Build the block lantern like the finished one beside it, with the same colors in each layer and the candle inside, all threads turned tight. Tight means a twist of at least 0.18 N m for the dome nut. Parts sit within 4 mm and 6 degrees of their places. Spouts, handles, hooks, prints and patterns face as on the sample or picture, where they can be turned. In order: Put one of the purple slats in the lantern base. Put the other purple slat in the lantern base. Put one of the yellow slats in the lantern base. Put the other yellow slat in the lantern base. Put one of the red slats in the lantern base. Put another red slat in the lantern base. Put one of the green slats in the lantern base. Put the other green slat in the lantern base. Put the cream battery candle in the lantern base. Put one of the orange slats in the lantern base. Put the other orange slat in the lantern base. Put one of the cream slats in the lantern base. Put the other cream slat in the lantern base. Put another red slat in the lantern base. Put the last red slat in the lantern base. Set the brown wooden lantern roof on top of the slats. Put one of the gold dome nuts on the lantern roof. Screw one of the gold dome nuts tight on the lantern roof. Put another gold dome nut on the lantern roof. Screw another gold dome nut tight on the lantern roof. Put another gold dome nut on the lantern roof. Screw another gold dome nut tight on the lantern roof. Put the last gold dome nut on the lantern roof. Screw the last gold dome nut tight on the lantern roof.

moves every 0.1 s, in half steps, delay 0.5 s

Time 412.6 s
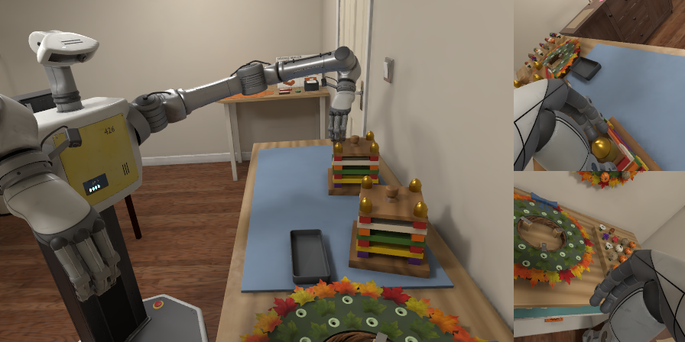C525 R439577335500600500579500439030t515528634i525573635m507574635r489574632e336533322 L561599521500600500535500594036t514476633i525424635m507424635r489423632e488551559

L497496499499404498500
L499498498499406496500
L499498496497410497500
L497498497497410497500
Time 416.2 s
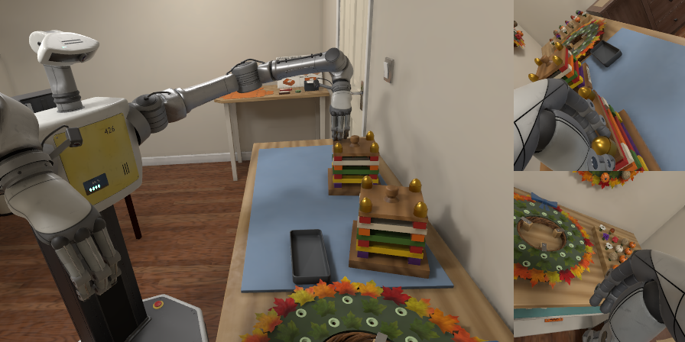C525 R439576335500600499579500439030t515528634i525573635m507574635r489574632e336533322 L561599521500600499529501596019t516468634i525432635m507432635r489437632e487551562

Lt500501500i500496500m500496500r500496500
Lt499505500i500493500m500493500r500492500
Lt499506500r500490500
Lt499504500r500491500
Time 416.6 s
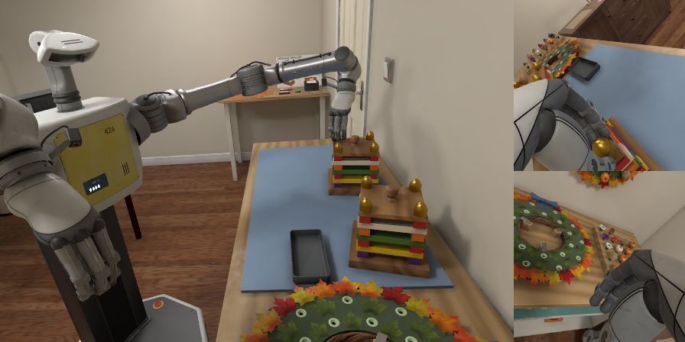C525 R439576335500600500579500439030t515528634i525573635m507574635r489574632e335532322 L561599521500600500540500592023t515470634i525432635m507431635r489436632e489552557

L496498501500494500500t500501500
L496498501500480500500
L498498501500456500500t500499500
L498496501500426500500e452478573
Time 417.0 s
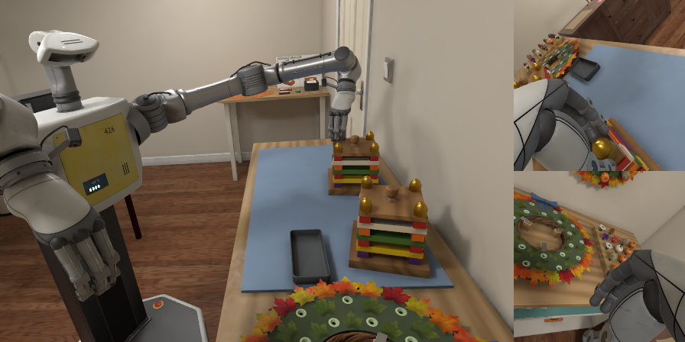C525 R439576335500600500579500439030t515528634i525573635m507574635r489574632e335533322 L561599521500600500540500592032t515474634i525426635m507426635r489430632e490552557

L496496501499406498500
L496496501499398498500
L496498501499398498500
L497498499499402498500
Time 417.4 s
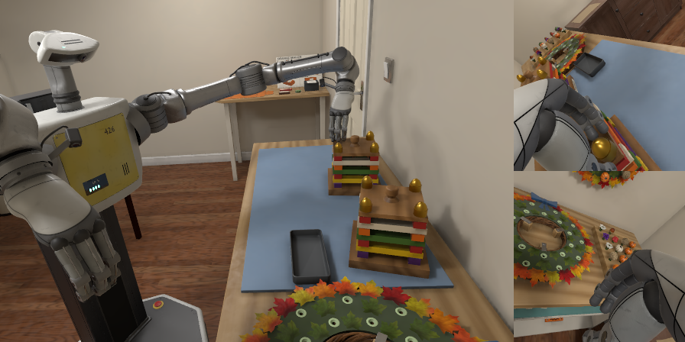C525 R439577335500600500579500439030t515528634i525573635m507574635r489574632e336533322 L561599521500600500524500597036t514476634i525424635m507424635r489423632e486551563

L499498496497406497500
L499496496497406497500
L497498499499406496500
L497498499501404497500
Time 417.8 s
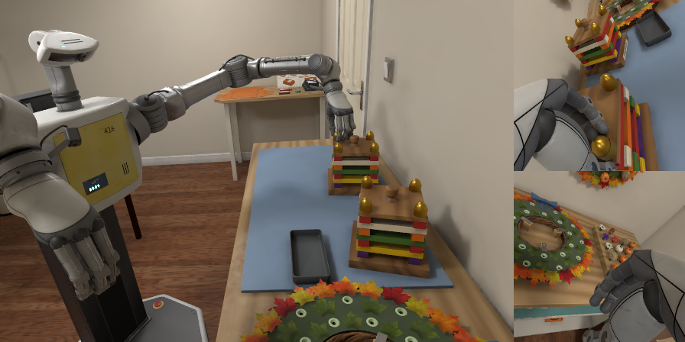C525 R438576335500600500579500439030t515528634i525573635m507574635r489574632e335532322 L561599521499600502462498593036t514475634i525424635m507424635r489423632e476546576

L497498499501398497500m500501500r500503500e527504475
L499498498501396497500t501496500i500504500m500505500r500506500
L499496498501400497500t501493500i500508500m500508500r500509500
L500496500502418499500t502490500i500510500
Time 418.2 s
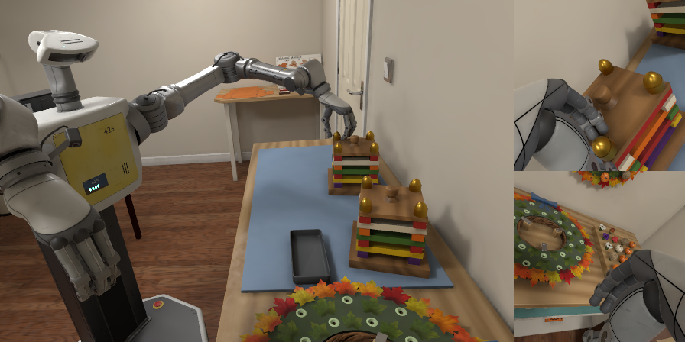C525 R439576335500600500579500439030t515528634i525573635m507574635r489574632e336532322 L561599521499600500411499546036t514475634i525424635m507424635r489423632e467542584

L498496501502440499500i500504500m500505500r500506499
L498496501502466499500t500503500i500504500m500504500
L498498501502492499500t500496499i499502499m499502499r500504500
L498498501502522499500t501489497i499505498m499503498
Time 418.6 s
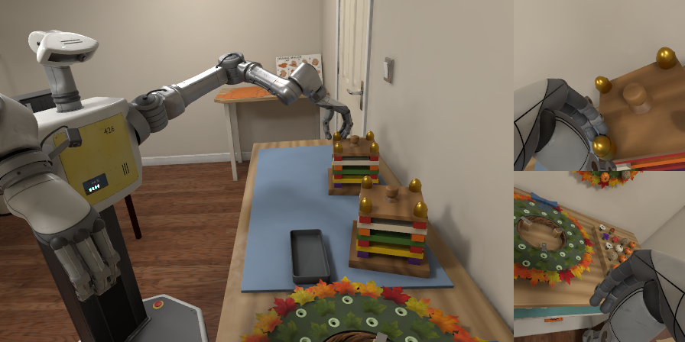C525 R439576335500600500579500439030t515528634i525573635m507574635r489574632e336533322 L561599521499600499404499473031t515473634i525426635m507427635r489427632e471543580

L496498501500548500500t501483495i499508497m500504498
L496498501500578500500t501485496e460488542
L497498503500600500500t501485496i499509498m500506498r500501500
L496496501500610500500t501486496
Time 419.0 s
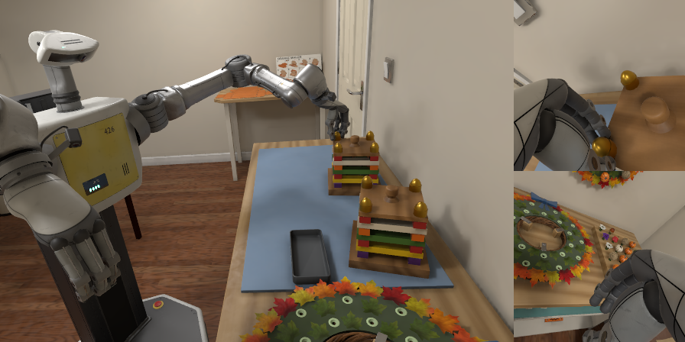C525 R439577335500600500579500439030t515528634i525573635m507574635r489574632e336532322 L561599521500600499420500440022t515470634i525433635m507432636r489435631e478545573

L498498501498608501500t500486496
L498498501497602499500t500486496
L499498503497598499500t500486496
L499498503500596500500t500486496
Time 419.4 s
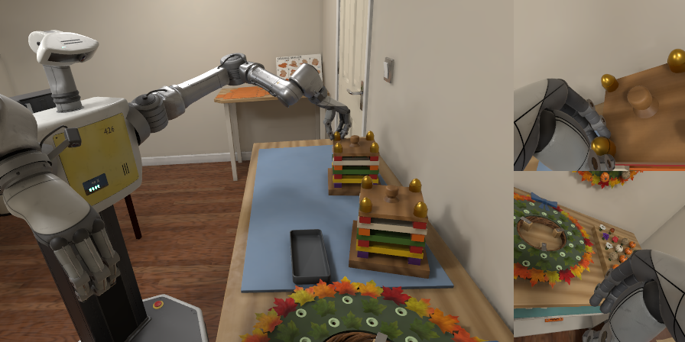C525 R438576335500600500579500439030t515528634i525573635m507574635r489574632e335532322 L561599521499600500401499489019t516467634i525433635m507432635r489437632e471543581

L500496500500596500500t500486496
L500496500498600501500t500486496
L498498501498606501500t500485496
L498498501498606501500t500486496
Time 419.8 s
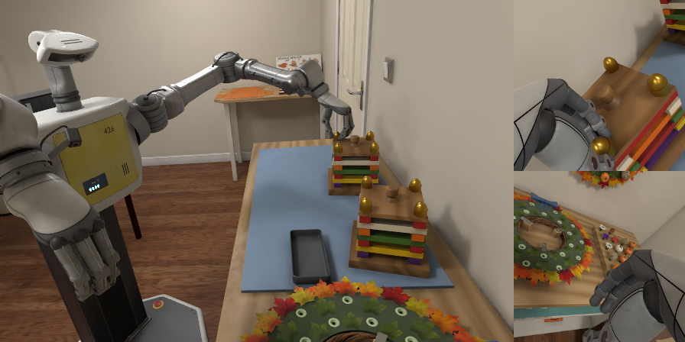C525 R438576335500600500579500439030t515528634i525573635m507574635r489574632e336532322 L561599521499600501421499561019t516467634i525434635m506432635r489437632e467542584

L497496499498596501500t500486496
L497496499500576500500t500491497i499506498m500504499
L497496497501546502500t500498500i500501500m500501500
L497496497501522502500t500501500i500499500m500499500
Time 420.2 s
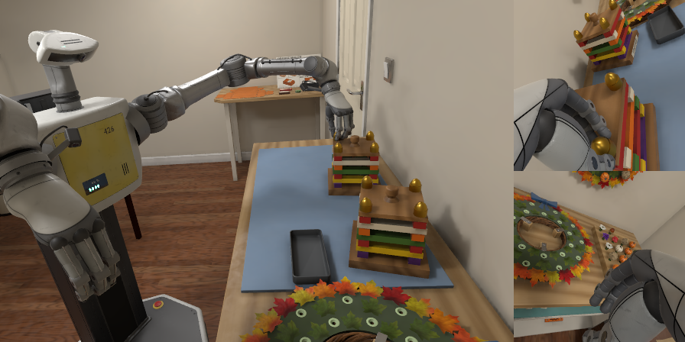C525 R439576335500600500579500439030t515528634i525573635m507574635r489574632e336532322 L561599521500600501472499596019t516467634i525434635m506432635r489437632e474545578

L497498499502510499500r500499500
Li500499500m500499500r500498500
Lt500500499i500499500m500498500r500498500
Lt500503500i500496500m500496500r500496500
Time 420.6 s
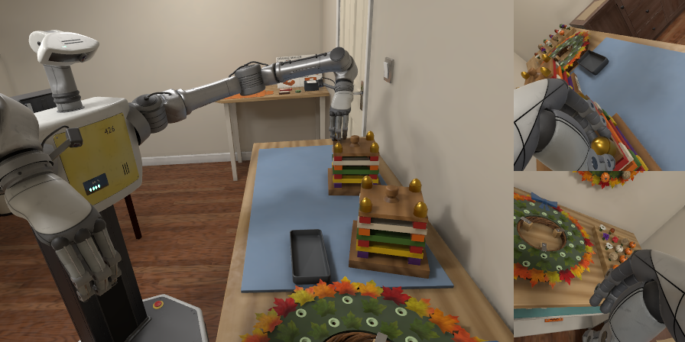C525 R439577335500600500579500439030t515528634i525573635m507574635r489574632e336532322 L561599521500600499534501594019t516468634i525434635m506432635r489437632e487552562

Lt499507500i500491500m500493500r500490500
L496496499t499507500r500490500
Lt499503500r500491500
L496498501500498500500
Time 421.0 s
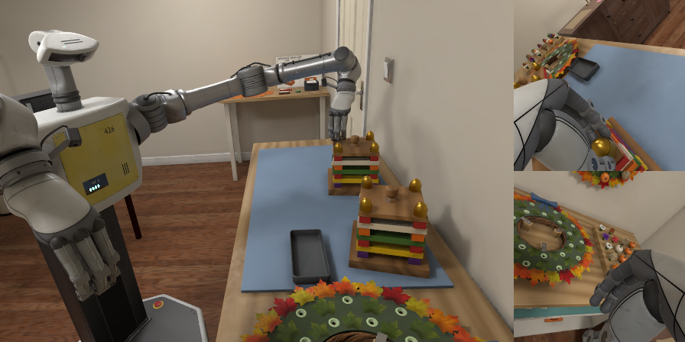C525 R438576335500600500579500439030t515528634i525573635m507574635r489574632e335532322 L561599521500600500540500592022t515470634i525432636m506431636r489436632e490553557

L498498501500486500500t500499500r500498500
L498498501500470500500
L496498501500440500500e461484563
L496498501500416500500
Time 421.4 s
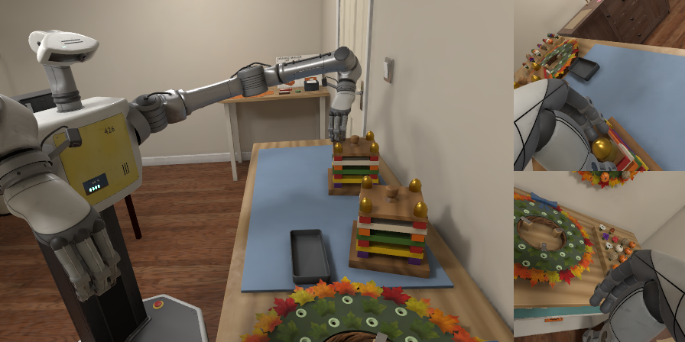C525 R439576335500600500579500439030t515528634i525573635m507574635r489574632e336532322 L561599521500600500540500592037t514476634i525424636m506424636r489426632e490553557

L496496501499404498500
L496498499499400496500
L497498499497402497500
L497498499497406499500
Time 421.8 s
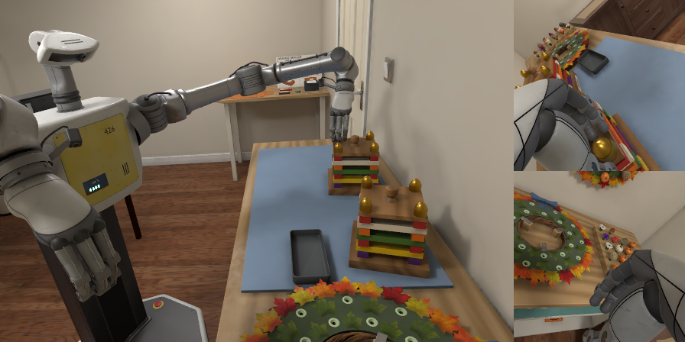C525 R439577335500600500579500439030t515528634i525573635m507574635r489574632e336532322 L561599521500600501525499597037t514476634i525423636m506423636r488423632e488552561

L497498499497406499500
L497498497499406496500
L497498497499406496500
L497498499499404498500i500502500m500502500r500502500e516502486
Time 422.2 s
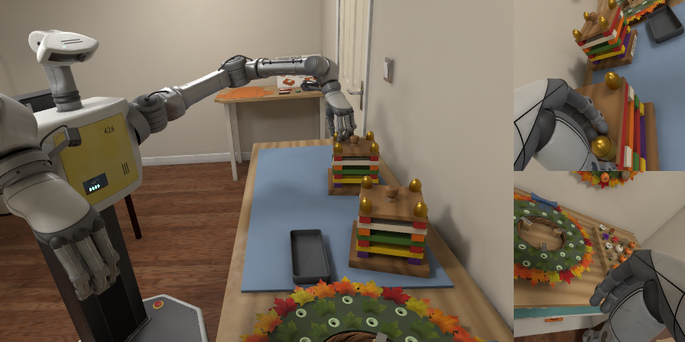C525 R438576335500600500579500439030t515528634i525573635m507574635r489574632e336532322 L561599521499600501447499585037t514476634i525423636m506423636r488423632e471545581

L500498500502400499500t501496501i500505500m500505500r500505500
L500496500502402499500t501493501i500508500m500508500r500508500
L499498498501418497500t502490500m500506500r500506500
L497498499501438497500t501494500i499506500m500506500r500506500
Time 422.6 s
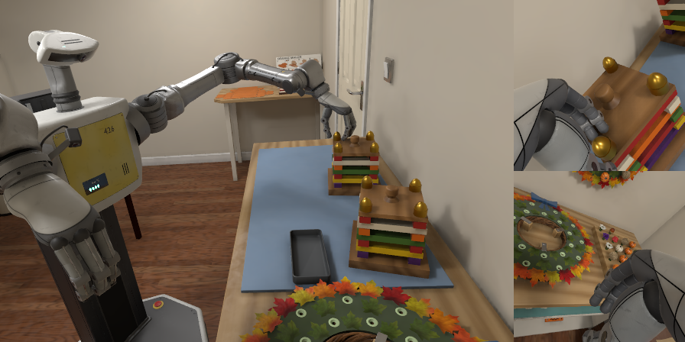C525 R439576335500600500579500439030t515528634i525573635m507574635r489574632e336532322 L561599521499600500408499540037t514476634i525423636m506423636r488423632e467543585

L498498501502464499500t500498499i499502499m500501499r500505500
Lt500493498i499504499m500503499r500505500
L498498501503514501500t501487496i499506498m500504498
L496496501502540499500t501483495i499508498m500505498
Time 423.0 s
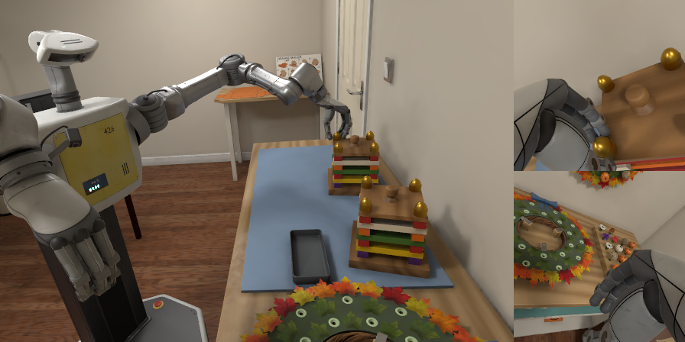C525 R439577335500600500579500439030t515528634i525573635m507574635r489574632e336532322 L561599521499600499405499470025t515471635i525430636m506430636r489429632e472544580

L496496501500568500500t501484495m500505498
L498496501500592500500t501483495i499509497m500506498r500501500e459484538
L498498501500604500500t501484495
L498496501497604499500t501484495
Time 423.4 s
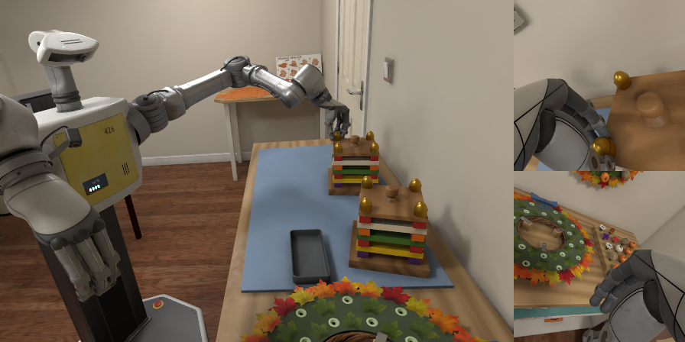C525 R439577335500600500579500439030t515528634i525573635m507574635r489574632e336532322 L561599521500600499413500451020t515468634i525433635m506431636r489435632e477546575

L498496501497600499500t501484495
L499496503498596501500t501484495
L499496503500594500500t501484495
L500496500499596498500t500485495
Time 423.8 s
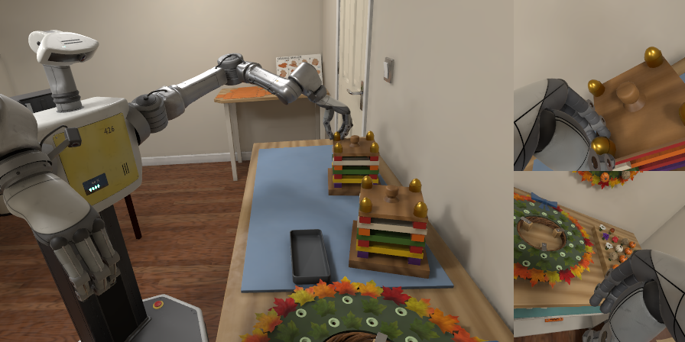C525 R438576335500600500579500439030t515528634i525573635m507574635r489574632e336532322 L561599521499600501400499504019t516467634i525433635m506431635r489437632e470544582

L499496498498600501500t500485495m500507497
L497496499498604501500t500484495e570530428
L497496499498604501500t500484496
L497496499501590502500t500484496
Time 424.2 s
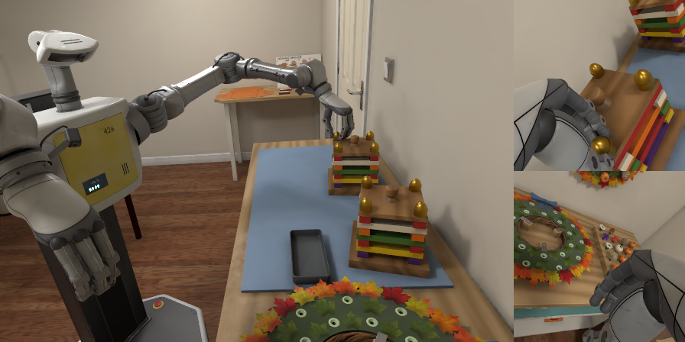C525 R438576335500600500579500439030t515528634i525573635m507574635r489574632e336532322 L561599521500600501435499576019t516467634i525433635m506431635r489437632e469543583

L497496497501572502500t500490497i499505498m500504498
L497496497501546502500t500498499i500501500m500501500
L495496498501522502500t500500499i500499500m500499500
L495496498500508500500t500500499r500499500
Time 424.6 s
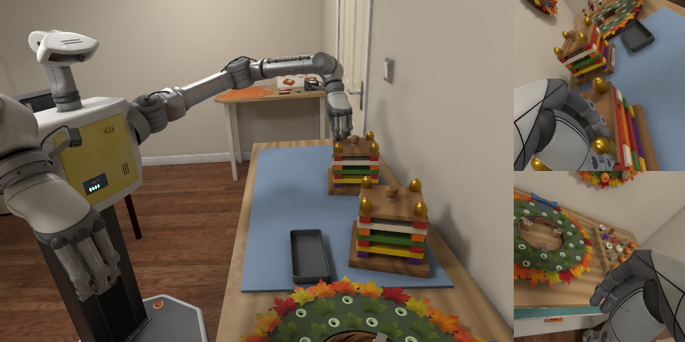C525 R439576335500600499579500439030t515528634i525573635m507574635r489574632e336533322 L561599521501600500503500600019t516467634i525433635m507431635r489437632e481549570

Lt500500499i500499500m500499500r500498500
Li500498500m500498500r500498500
Lt500502500i500496500m500496500r500496500
Lt499506500i500493500m500494500r500491500
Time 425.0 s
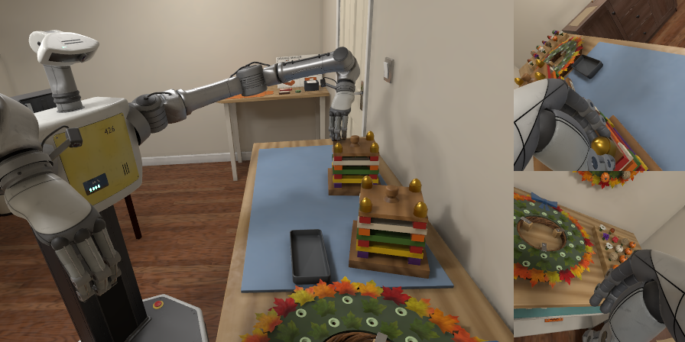C525 R439577335500600500579500439030t515528634i525573635m507574635r489574632e336532322 L561599521500600499538501593021t516468634i525432635m507431636r489437632e489552559

Lt499506501i500494500m500495500r500490500
Lr500491500
L498498501500490500500t500501500i500498500
L498498501500474500500t500499500
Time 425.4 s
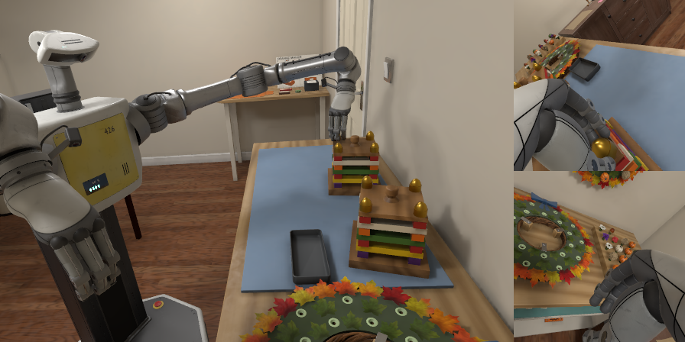C525 R439576335500600500579500439030t515528634i525573635m507574635r489574632e335532322 L561599521500600499540501592026t515471633i525430635m507428635r489434632e489552558

L498498501502444499500e464484558
L496496501502412499500
L496496501499394498500
L496496501497390499500
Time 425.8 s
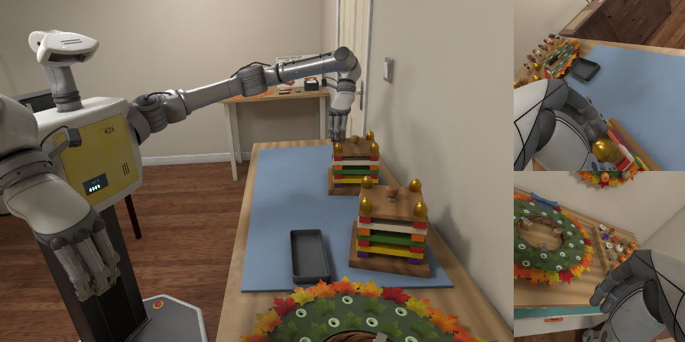C525 R439577335500600500579500439030t515528634i525573635m507574635r489574632e335532322 L561599521500600500537500593037t514476634i525424635m507424635r488423632e489552558

L497498499497394497500
L497498497499402496500
L497498497499408496500
L497498497497408497500e486490509
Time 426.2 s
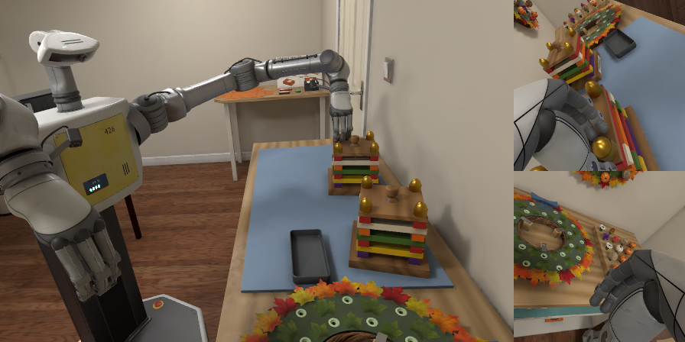C525 R438576335500600500579500439030t515528634i525573635m507574635r489574632e335532322 L561599521499600502481498598036t514476634i525423635m507423635r488422632e478547574

L497496499497408497500t500498500m500502500r500502500
L499496498499422498500t501495500i500504500m500505500r500506500
L499498498501438497500t501492500i500507500m500508500r500509500
L497500499501464497500t502490500i500510500m500510500r500510500
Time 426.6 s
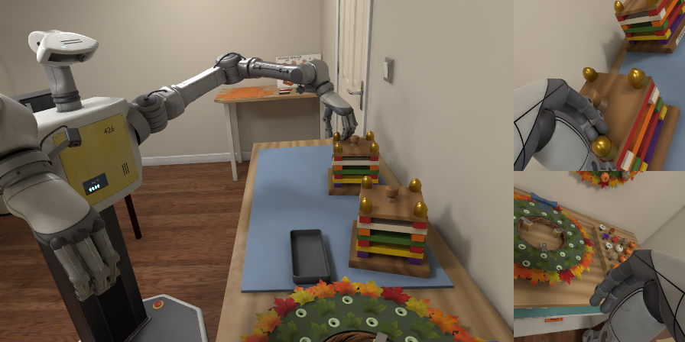C525 R439576335500600500579500439030t515528634i525573635m507574635r489574632e336533322 L561599521499600501419498559036t514476634i525423635m507423635r488422632e467543584

L498500501500486500500t502490500i500511500m500505500r500506500
L498498501t500502500i500504500m500501500r500506500
Lt501493498i499502499m500503499
Lt502480493i498509496m500507497
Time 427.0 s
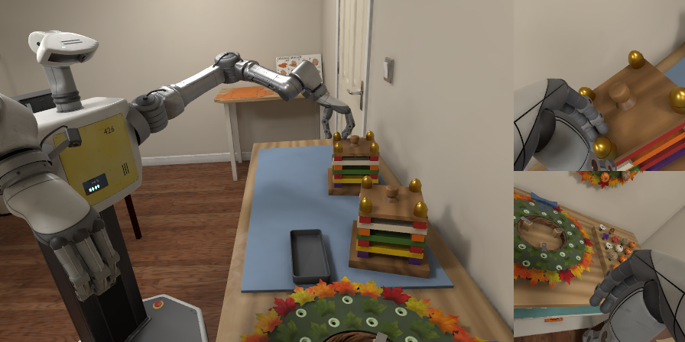C525 R439576335500600500579500439030t515528634i525573635m507574635r489574632e336533322 L561599521500600500400500505027t515471634i525427635m507428635r489428632e469543583

Lt503473490i498512495m500508496
Lt503472489i498513495m499508496
Lt503470488i498515494m499509496
Lt504467487i498518494m499511496
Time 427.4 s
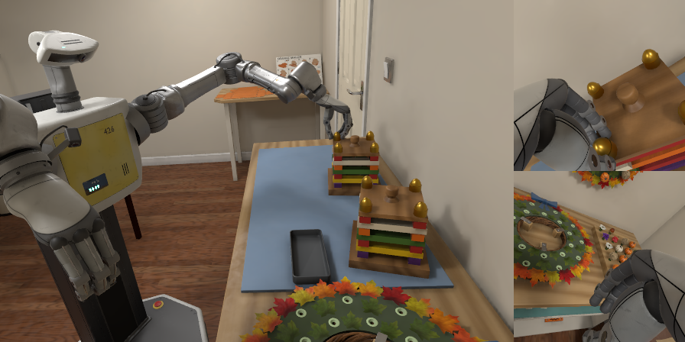C525 R438576335500600500579500439030t515528634i525573635m507574635r489574632e336533322 L561599521500600499400500499022t515470635i525432636m507432636r489436632e469543582

L500498500500502500500t504466486i498518493
L500498500500512500500t504466486
L498498501500524500500t504466486
L498498501500540500500t503466486
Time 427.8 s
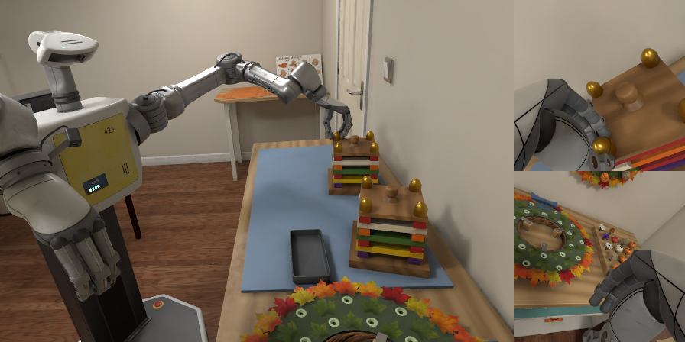C525 R438576335500600500579500439030t515528634i525573635m507574635r489574632e336533322 L561599521500600500400500499018t516467634i524433635m506433635r489438632e469543582

L498498501499554498500t503467486
L500498500499552498500t503470488i498517494m501509496
L500498500500546500500t503467486i497518493m501510496
L500498500500540500500t503467485
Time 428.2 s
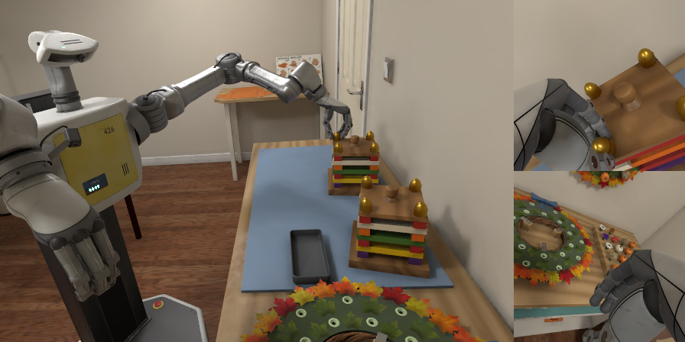C525 R438576335500600500579500439030t515528634i525573635m507574635r489574632e336533322 L561599521500600500400500508017t516466634i525433635m506434635r489438632e468543583

L499498498500538500500t503467486m500511495
L500498500500538500500t503467486i498518493
L500498500500536500500t503467486
L499498498500524500500t503467486
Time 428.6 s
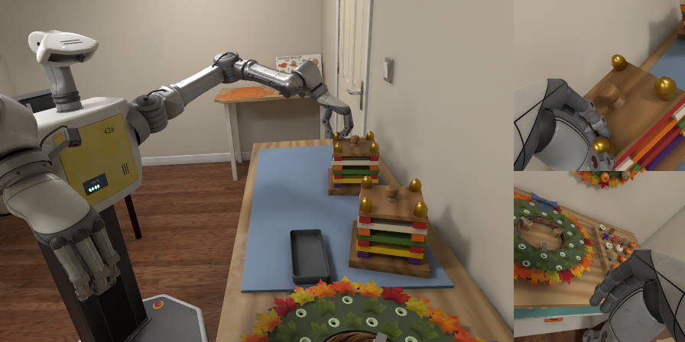C525 R438576335500600500579500439030t515528634i525573635m507574635r489574632e336533322 L561599521500600500410500543017t516466634i525433635m506433635r489438632e466542585

Lt502468486
Lt502468486
Lt502468486
L499498498500502500500t502468486
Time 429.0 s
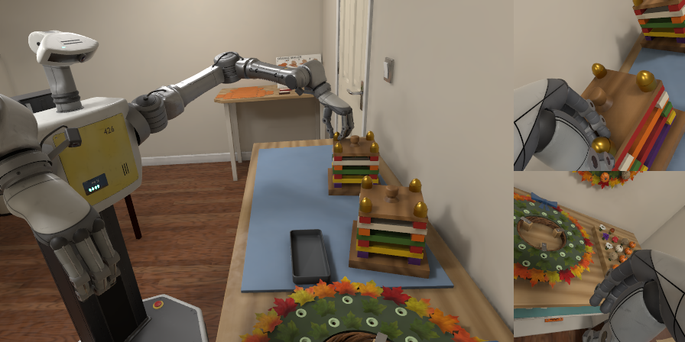C525 R438576335500600500579500439030t515528634i525573635m507574635r489574632e336533322 L561599521500600500423500564017t516466634i525433635m506433635r489438632e467542584

L499496498500514500500t502468486e507496491
L499496498500524500500t502468486
L499496496500530500500t502468486
L499496496500532500500t502468486
L499498496500532500500t502468486
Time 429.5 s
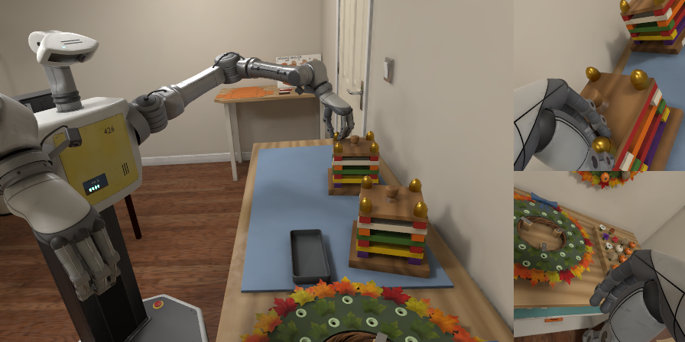C525 R438576335500600500579500439030t515528634i525573635m507574635r489574632e336533322 L561599521500600500428500569016t516466634i526434635m506433635r489438632e468543584

L499498496500532500500t502468486
L499496496501532502500t502468487
L496496495501532502500t502468487
L496496495500522500500t501468487
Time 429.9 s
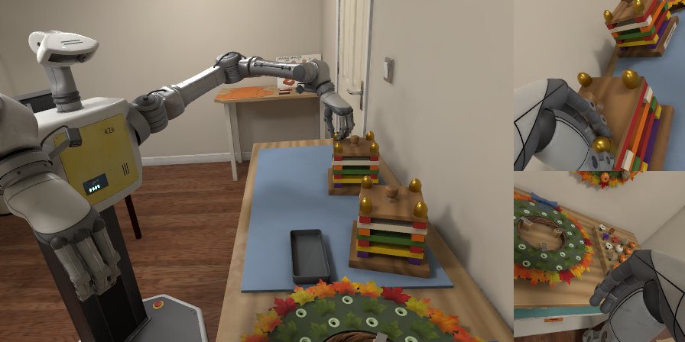C525 R439576335500600500579500439030t515528634i525573635m507574635r489574632e336533322 L561599521500600500440500580016t516465634i526433635m505434635r489438632e469543582

Lt501468487
Lt501468487m501510496
Lt501469487
L496498495501504502500t501469487
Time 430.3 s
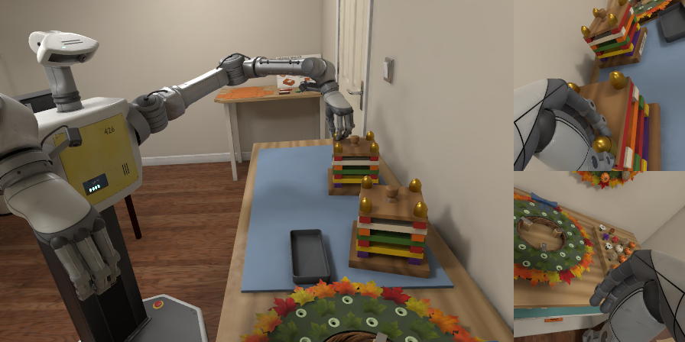C525 R439576335500600500579500439030t515528634i525573635m507574635r489574632e336533322 L561599521500600500459500591016t516466634i526433635m505434635r489438632e472544580

L496498495501516502500t501469487
L496498495500530500500t501469487
L496498495500536500500t501469487m501509496
L494498494501538502500t501469487
